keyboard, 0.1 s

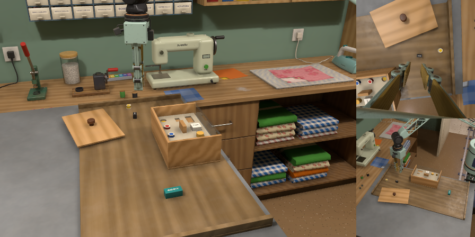R -156 453 1263, -2 100 -2, 1 2 100, 35. Camera 622, 0 44 90, 100 0 0

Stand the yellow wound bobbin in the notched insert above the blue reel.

> a11 f12 w22 e3 j1
